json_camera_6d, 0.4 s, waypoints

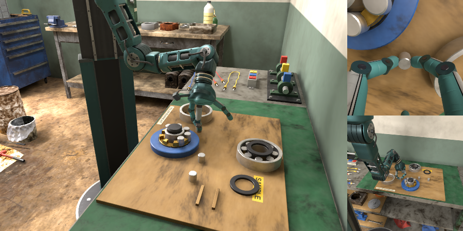R 99 33 950, 1 89 46, 30 -44 85, 84, tips 0 -20 152, 16 9 153, -97 56 135. Base. Camera 502, -1 -89 -46
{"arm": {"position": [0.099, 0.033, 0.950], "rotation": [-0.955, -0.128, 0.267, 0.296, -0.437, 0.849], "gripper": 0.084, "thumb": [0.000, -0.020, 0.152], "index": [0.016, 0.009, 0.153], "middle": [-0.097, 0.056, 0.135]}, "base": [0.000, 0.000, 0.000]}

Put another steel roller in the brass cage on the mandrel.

{"arm": {"position": [0.033, -0.024, 0.879], "rotation": [-0.920, -0.173, 0.351, 0.392, -0.420, 0.819], "gripper": 0.070, "thumb": [0.000, -0.014, 0.150], "index": [0.007, 0.004, 0.148], "middle": [-0.098, 0.056, 0.135]}, "base": [0.000, 0.000, 0.000]}
